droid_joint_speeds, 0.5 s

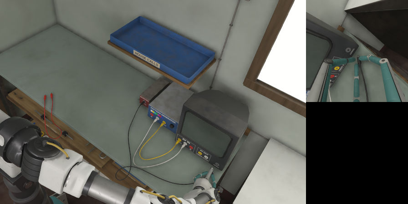R joints 66 78 -108 69 -137 -16 49, 598 -608 17, 85 6 -53, -53 -4 -85, 16, tips 0 -12 198, 15 6 199, -14 6 199. Torso joints 394. Base. Camera -183 -690 1283, 58 34 -74, 57 -81 8

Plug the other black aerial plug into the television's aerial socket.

[-0.12, 0.17, 0.15, 0.22, 0.31, 0.09, -0.33, 0.88, 0.000, -0.008, 0.004, -0.001, 0.003, 0.000, -0.001, 0.003, 0.000, 0.000, 0.000, 0.000, 0.000]
